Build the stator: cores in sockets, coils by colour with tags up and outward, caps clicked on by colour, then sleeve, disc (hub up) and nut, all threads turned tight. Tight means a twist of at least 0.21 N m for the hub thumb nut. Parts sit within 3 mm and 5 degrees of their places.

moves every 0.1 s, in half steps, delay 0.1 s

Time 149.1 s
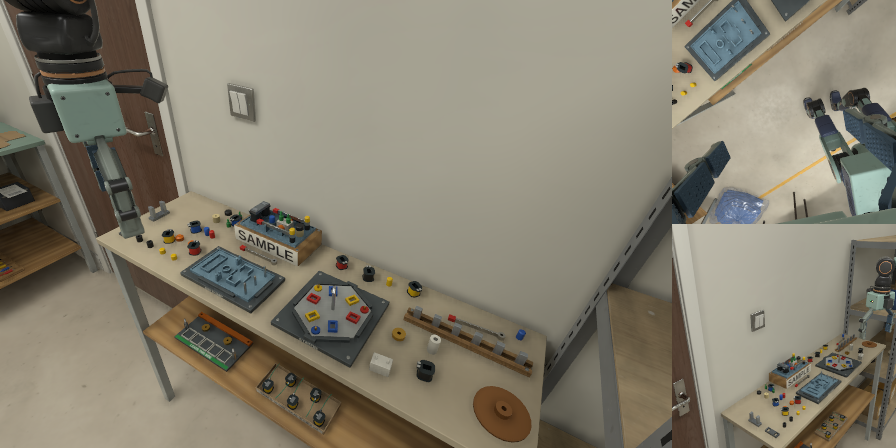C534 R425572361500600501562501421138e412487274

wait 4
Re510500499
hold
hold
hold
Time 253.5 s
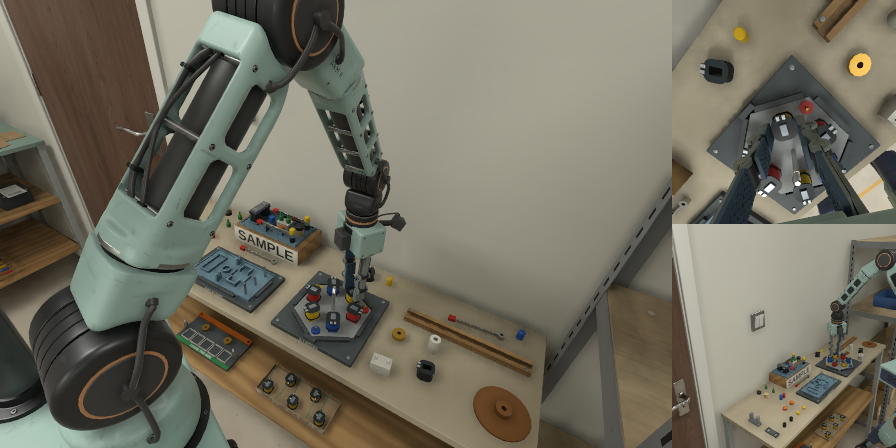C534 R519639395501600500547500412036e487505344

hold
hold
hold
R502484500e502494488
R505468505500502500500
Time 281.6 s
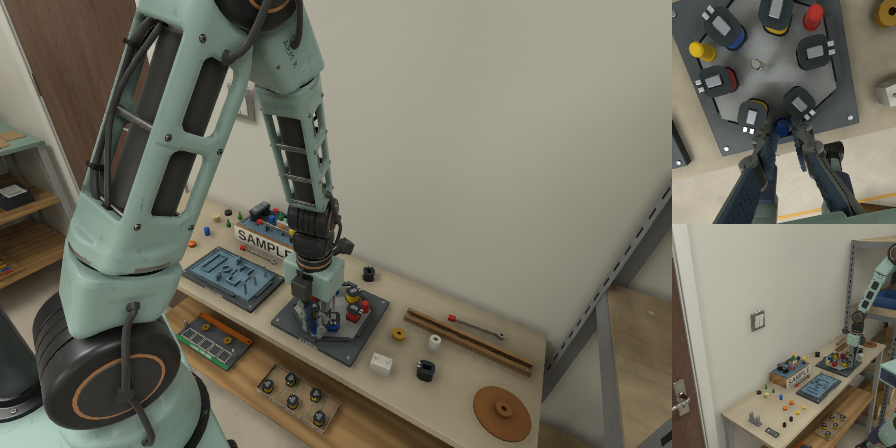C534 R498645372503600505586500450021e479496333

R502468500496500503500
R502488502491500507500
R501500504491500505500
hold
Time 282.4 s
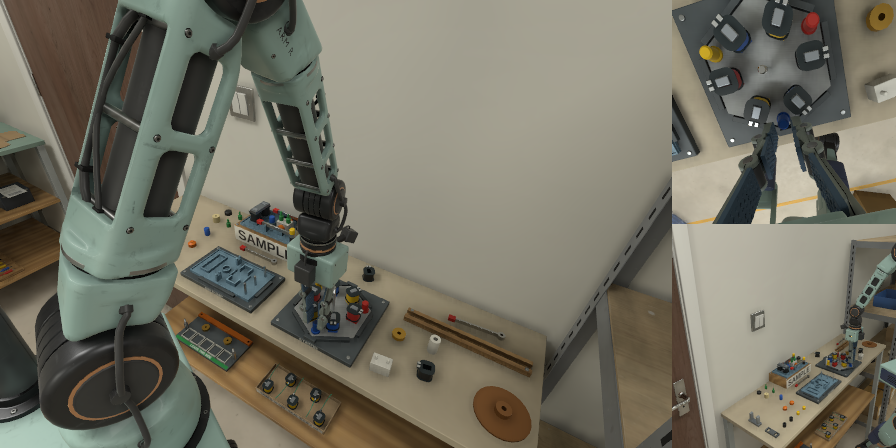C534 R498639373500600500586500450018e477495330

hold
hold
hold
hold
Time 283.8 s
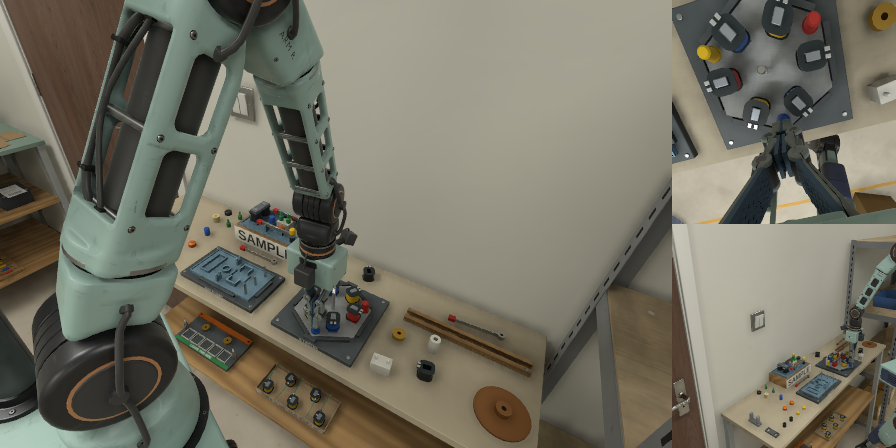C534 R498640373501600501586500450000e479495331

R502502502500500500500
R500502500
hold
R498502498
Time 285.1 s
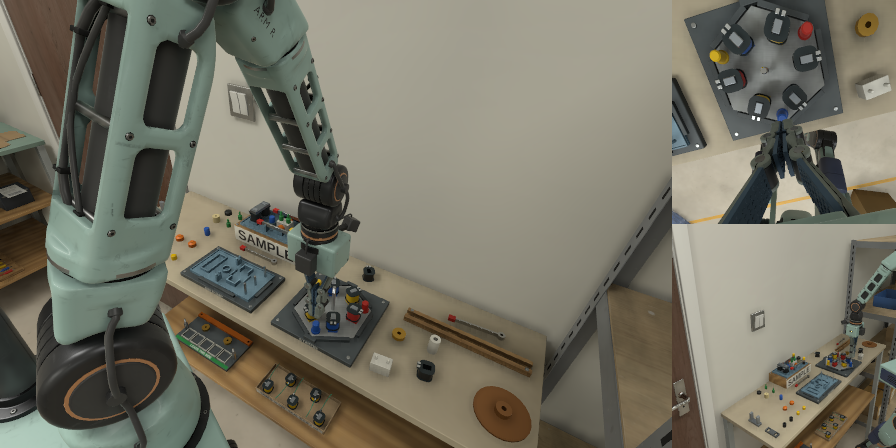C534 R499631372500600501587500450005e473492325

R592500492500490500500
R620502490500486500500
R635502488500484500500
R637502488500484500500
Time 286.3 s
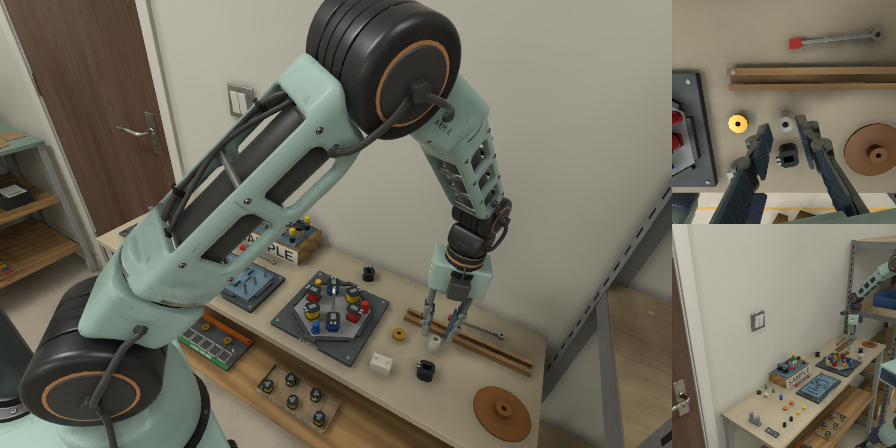C534 R560639366499600501596501473034e508512324

R500500502500500498500
hold
R498502500
R500506498
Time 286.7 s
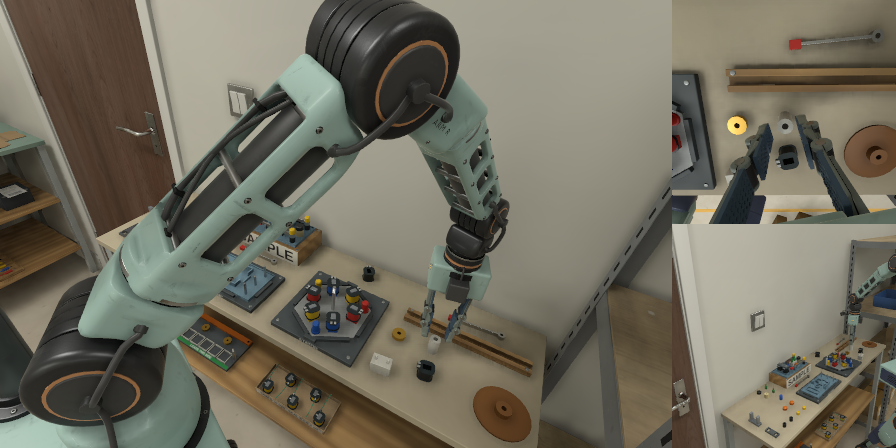C534 R560639367500600501596500473034e508512324

R500510498
R500520498
R500526498
R500522500
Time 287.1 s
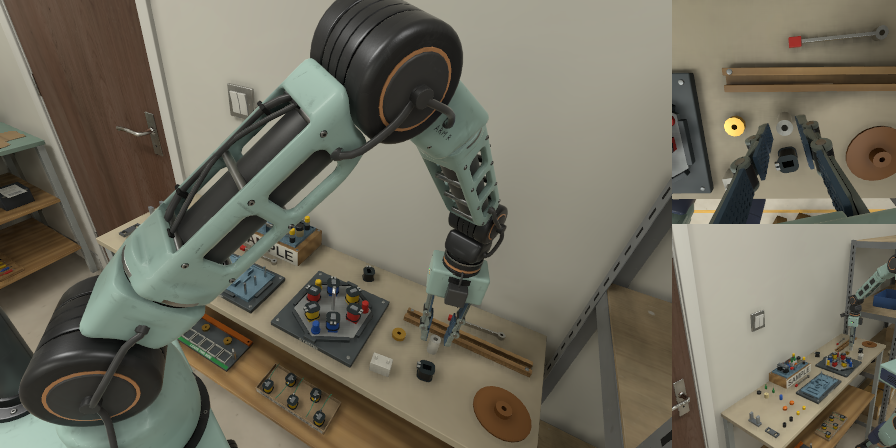C534 R560642366500600501596500473034e509513324

R500514500
R500506500
hold
hold
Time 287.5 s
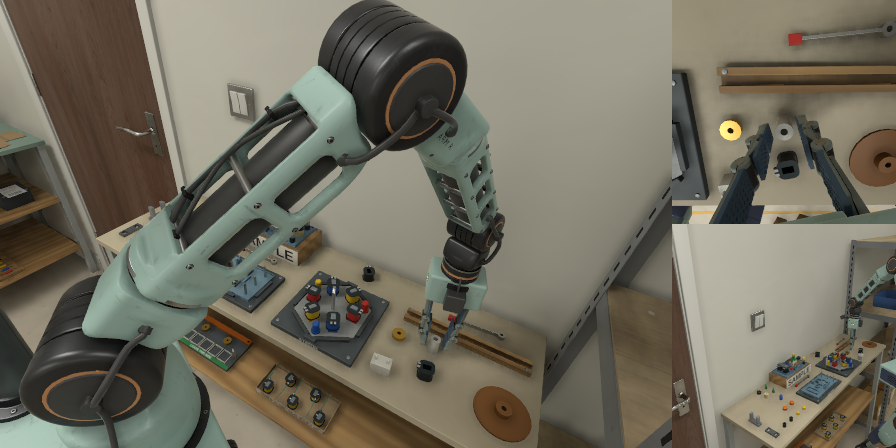C534 R560645366500600501596500473034e511515325

R500500500500500500482
hold
hold
hold
hold
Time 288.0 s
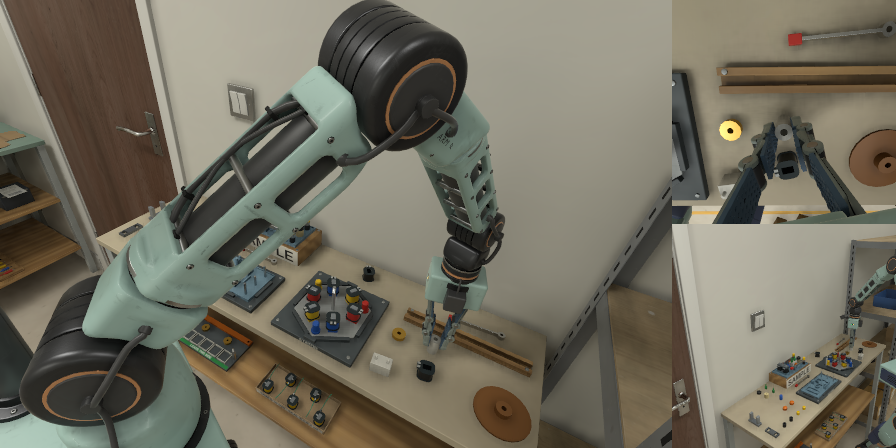C534 R560645366500600501596500473020e511515325

hold
R500500500500500500494
hold
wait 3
R498484502
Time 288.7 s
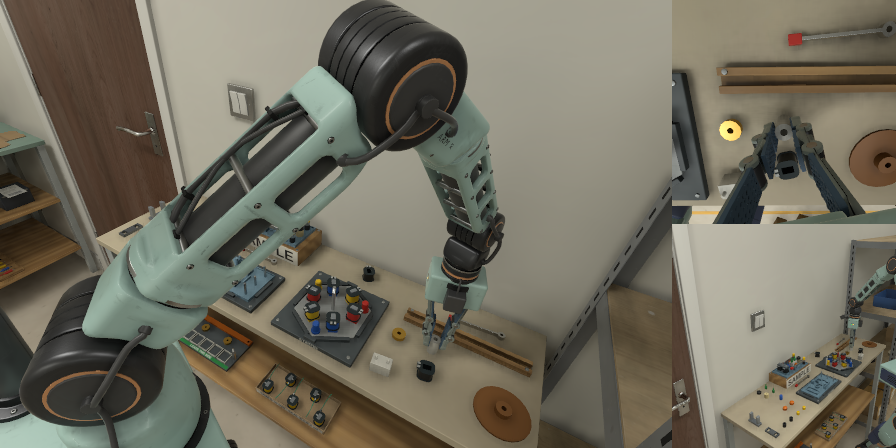C534 R560645366500600501596500473020e511515325

R494462503500496500500
R476426511500488500500
R453400520500480500500
R421396532498468500500
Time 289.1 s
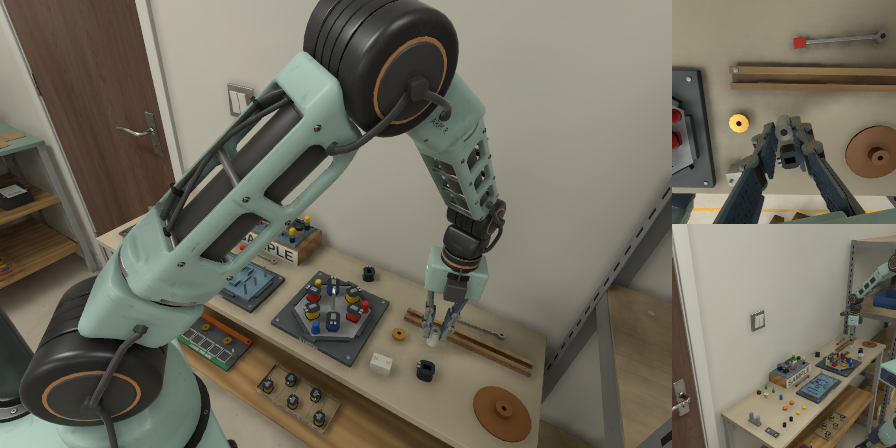C534 R558636367501600501597500477020e506510323

R397412543498456500500
R387446548498450502500
R383474549499450504500
R383492549500450502500
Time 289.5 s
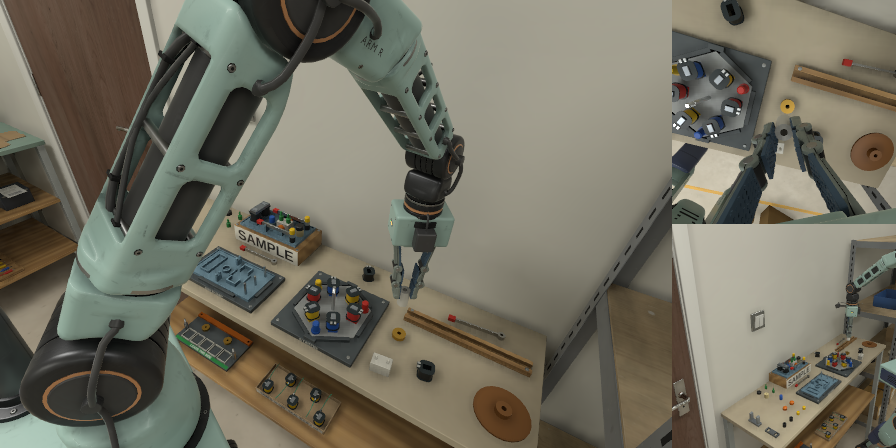C534 R538618376502600501600498507020e489498321

R385500549500450502500
R402508542500458502500e483494510
R423514532500466502500e495500509
R455520520502480502500
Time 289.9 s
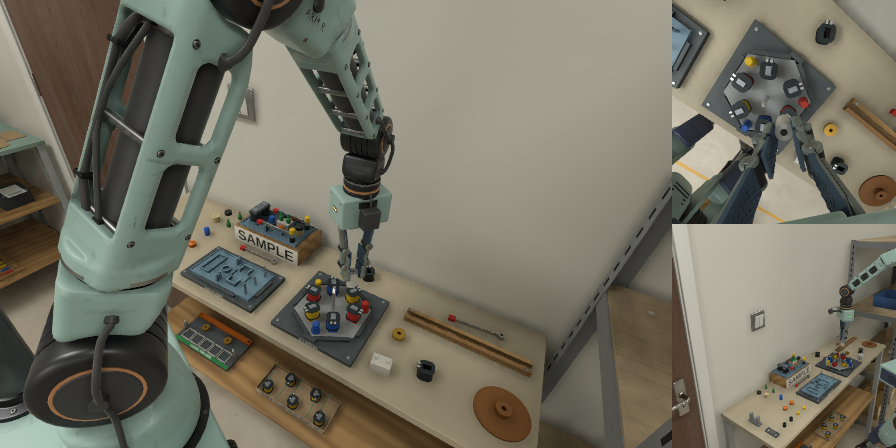C534 R516617385501600500592499538020e481494323

R479524509502492502500
R494516503
R500506500500500500500
hold
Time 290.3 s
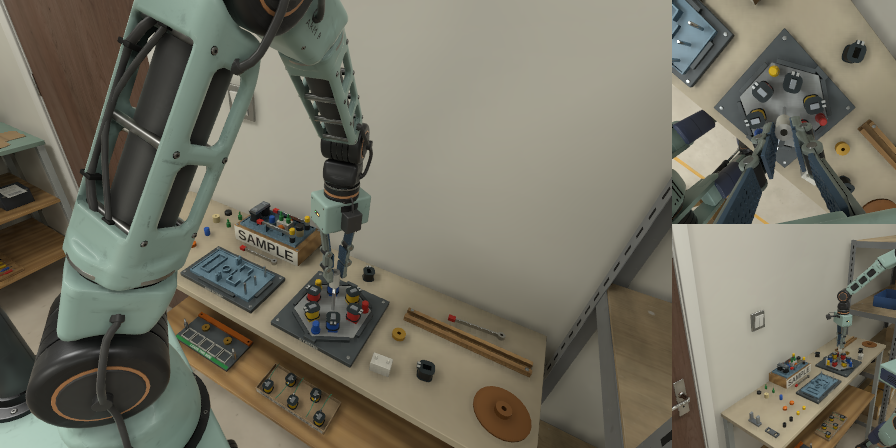C534 R507622389500600501587500550020e483495325

hold
R500502500
R500504498
R500508498
R502510500
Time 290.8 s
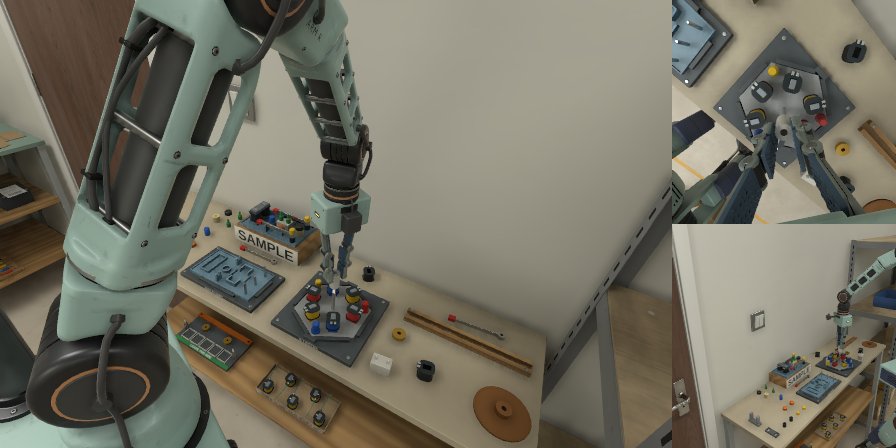C534 R507622389500600501587499550020e483495326

R500510500
R500510500
R500510500
R500512500
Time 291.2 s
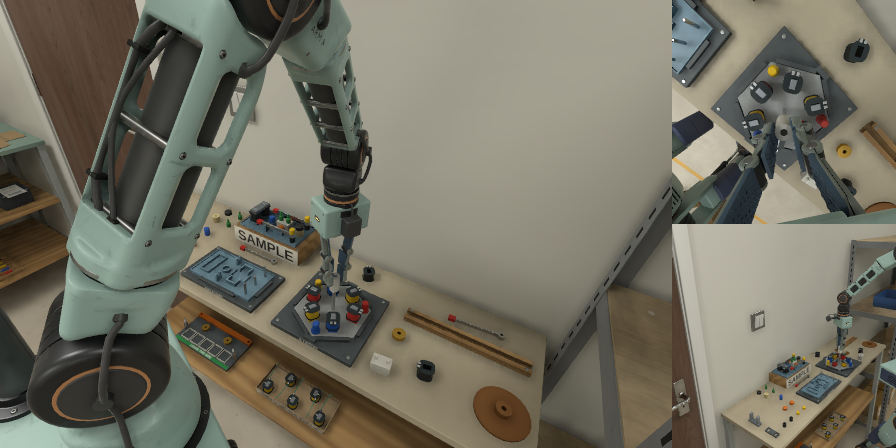C534 R507625388500600501587499550020e484496326

R500512500
R500510500
R500510500
R500510500
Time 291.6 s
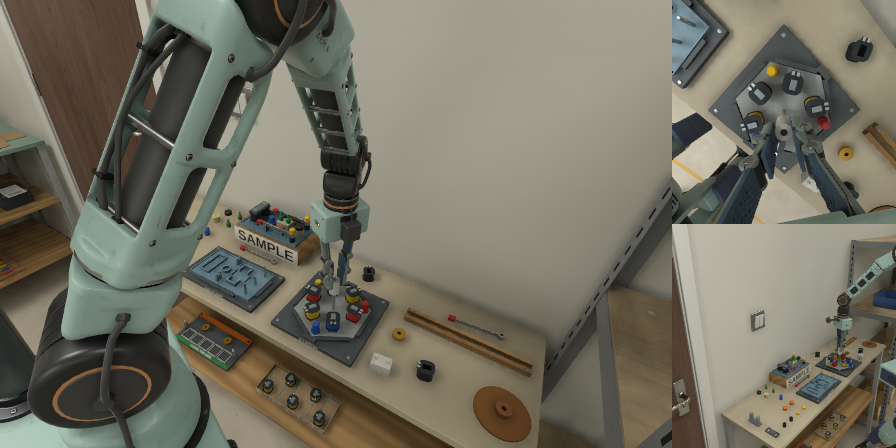C534 R507627388500600501587499549020e485497328

R500508500
hold
hold
R500500500
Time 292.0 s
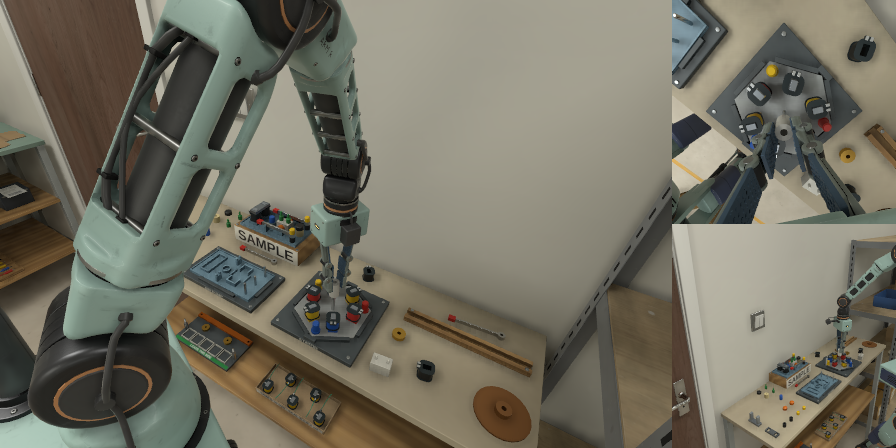C534 R507629388500600501587499550020e486498328

hold
R500504500
R500510500
R500520500
R500530500
R500538500
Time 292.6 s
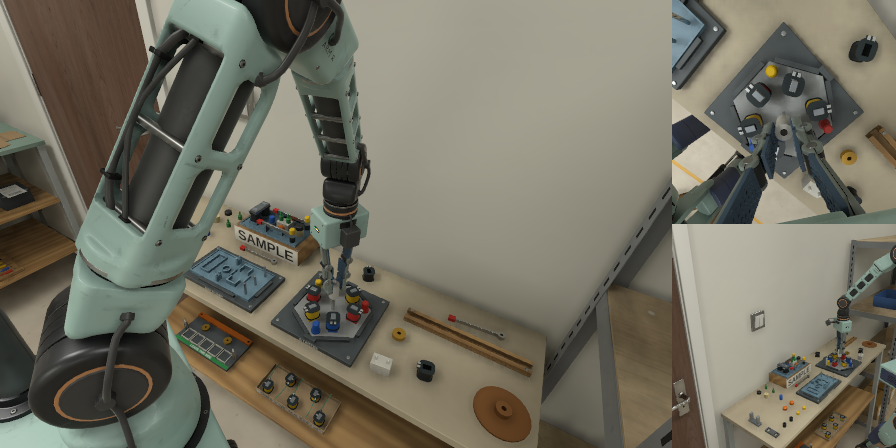C534 R507631389500600501587499549020e487499329

R500540500
R500534500
R500524500
R500512500
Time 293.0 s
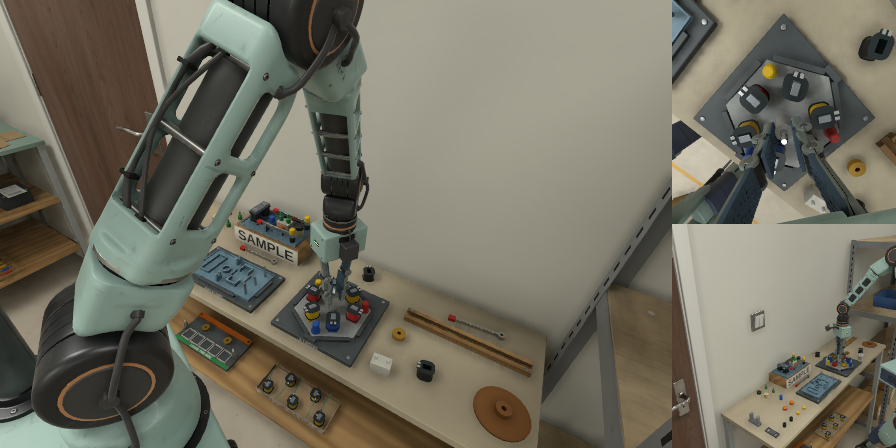C534 R507639389500600501587499550020e491502334

R500504500
hold
hold
R500502500500500500510
hold
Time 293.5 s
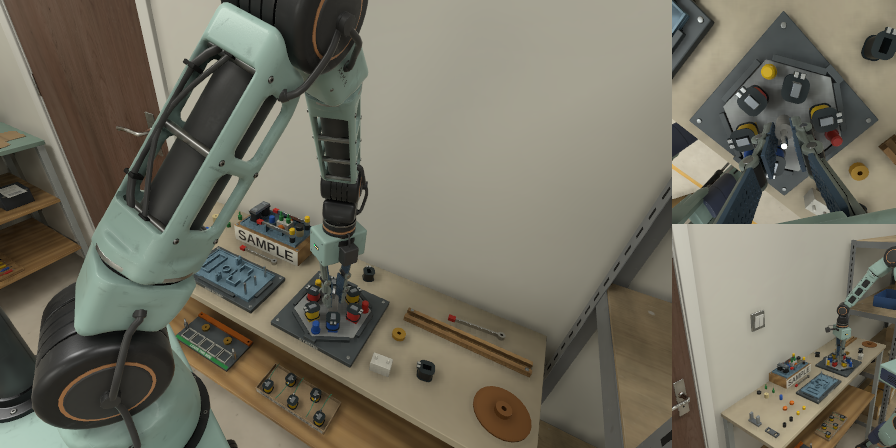C534 R507641389500600501587499550020e492503334

hold
hold
hold
hold
R500482500
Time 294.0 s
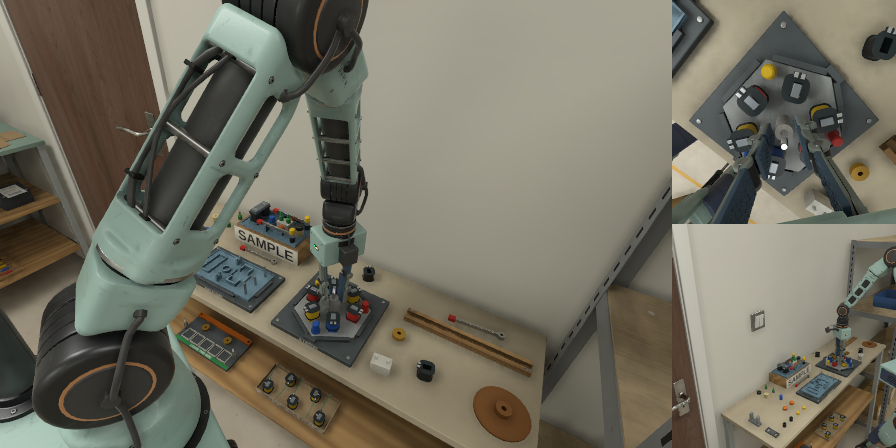C534 R507641389501600501587499550030e492503335

R500462500
R500436500
R502422500
R509432495
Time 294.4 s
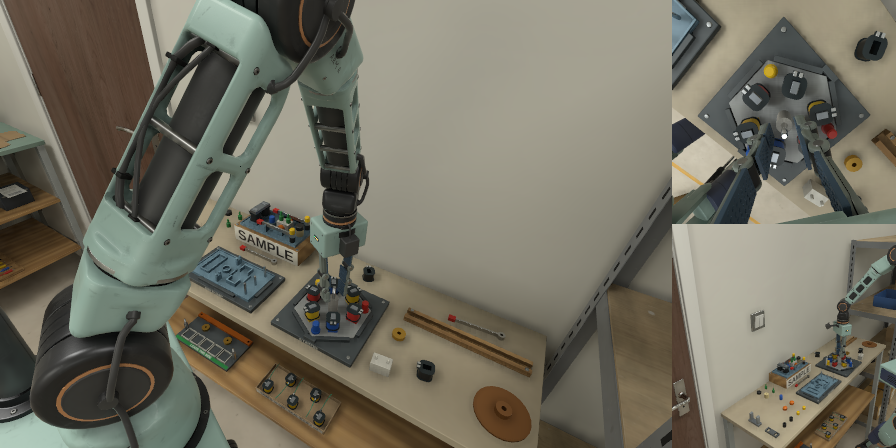C534 R507633389501600501587499550030e488499330

R518458486500502502510
R547480468500504502500
R573496449500508502500
R593502434500510500500
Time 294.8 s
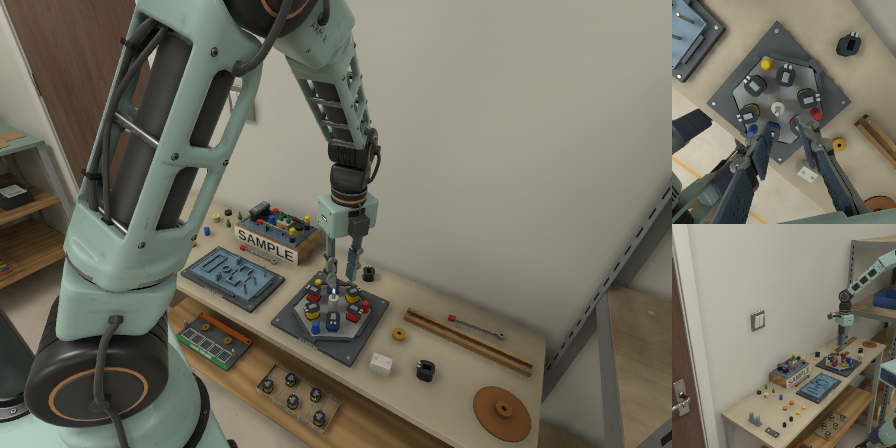C534 R510622387500600501587499549035e484496324

R605502425500510500500
R611500420500510500500
R611500420500512500500
R609500422498512498500
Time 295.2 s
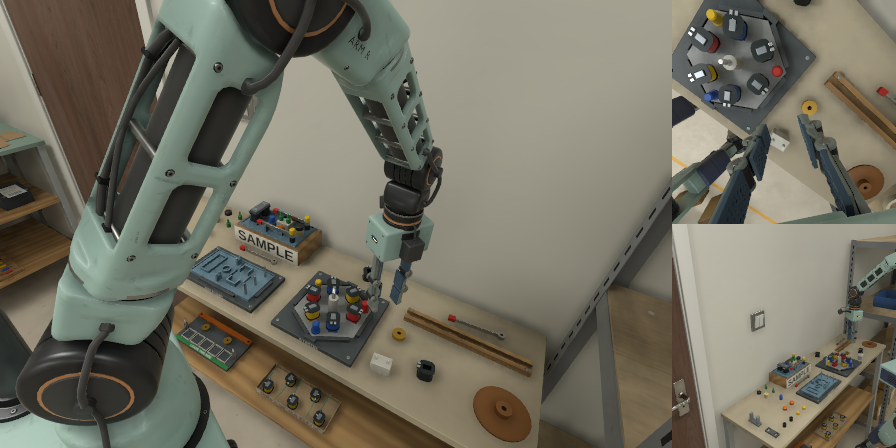C534 R535622369500600501591500542040e490497316

R611502422498512498500
R611510420498510498500
R611524420500510498500
R609544424500510498500e569554469
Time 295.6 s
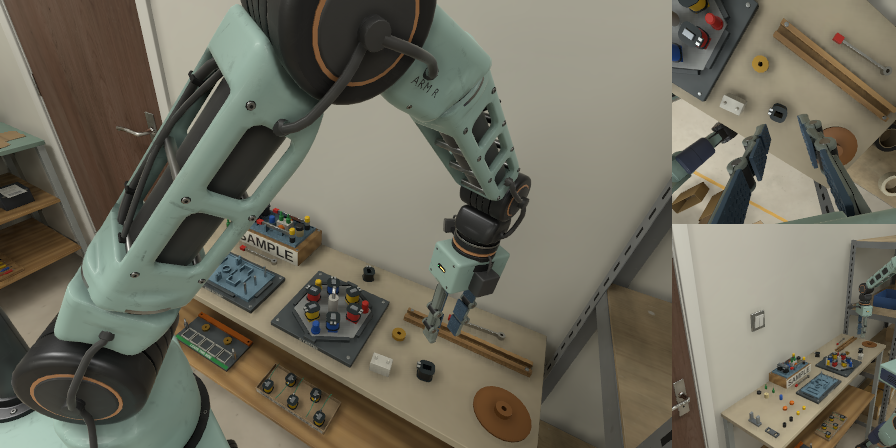C534 R559623352500600501594500534040e500503310

R602562427498512498500e574564471
R580572444498508498500e563564482
R558572461500506498500e550556490
R529556482e531536498
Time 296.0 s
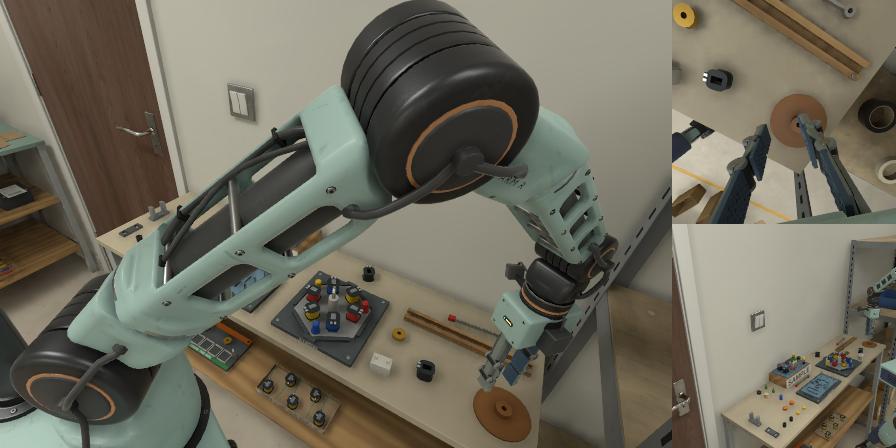C534 R580635336499600501596500526040e515516304

R511536495e516518502
R500516502e504506503
hold
hold
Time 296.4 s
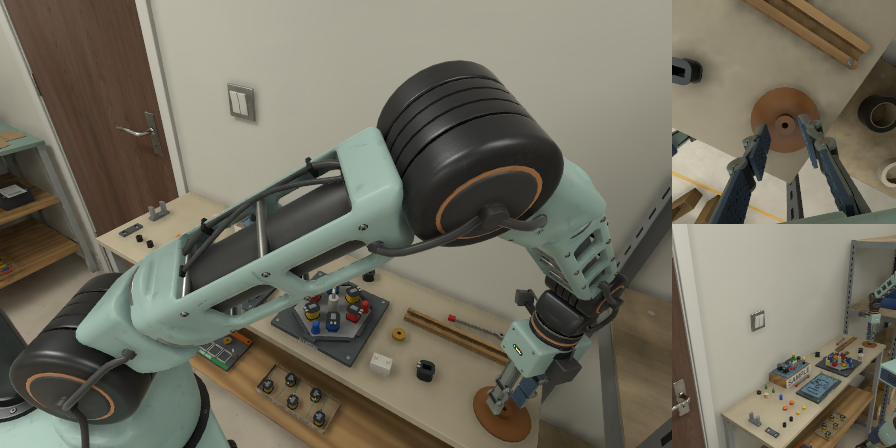C534 R584644334500600501597500525040e520522304

hold
R502510500
R504518499
R502522498
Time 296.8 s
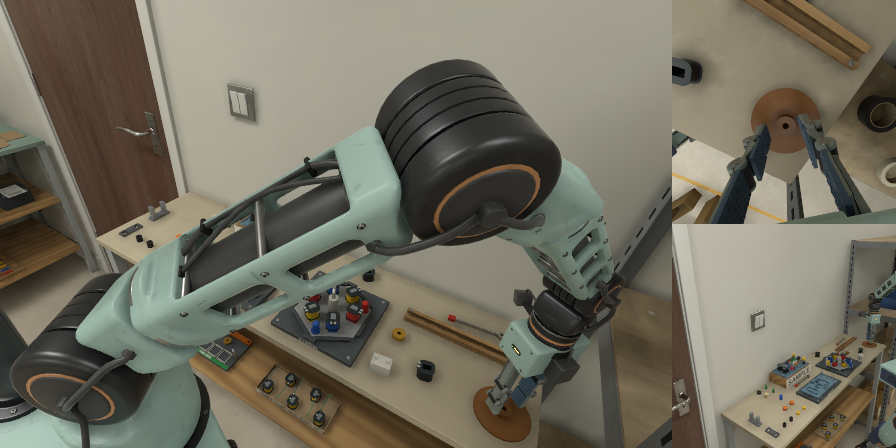C534 R584644334500600501597499525040e520522304

R500518498
R498512500
hold
R500500500
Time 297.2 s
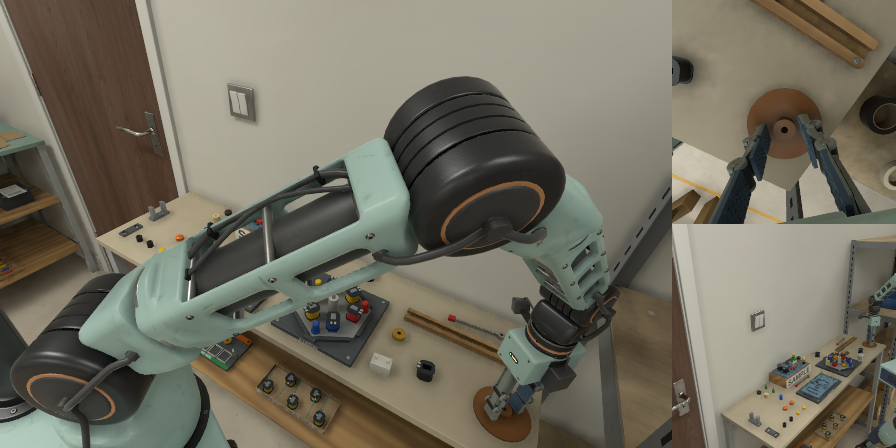C534 R585648333500600501597499525040e522524304

R500500500500500500479
hold
hold
hold
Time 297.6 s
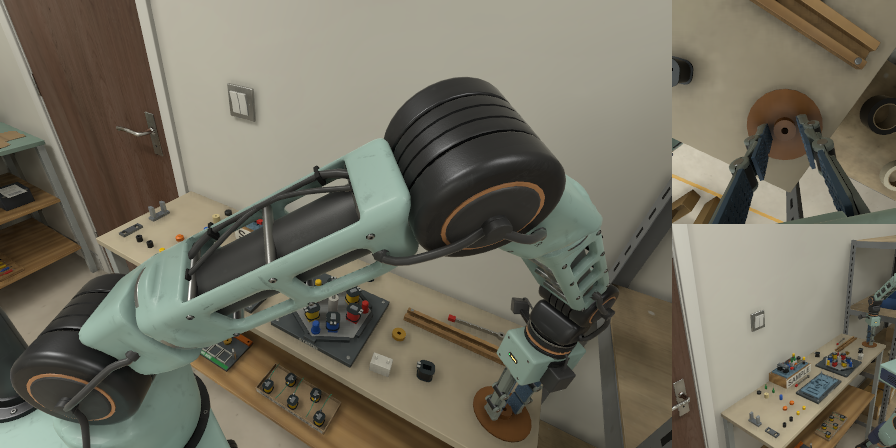C534 R585649334500600501597499525031e522524304

hold
hold
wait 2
R502482500
R500460500
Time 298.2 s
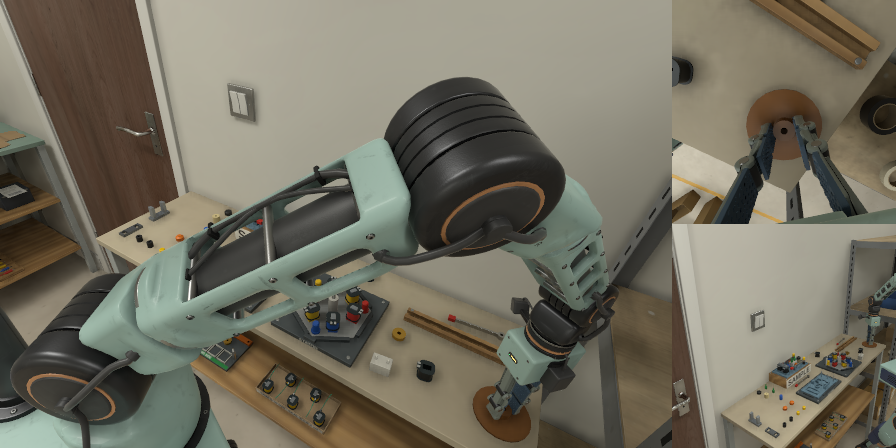C534 R585649334500600501597499525027e522524304

R493426505
R482400514500496500500
R455396532498486500500
R429414549500478500500
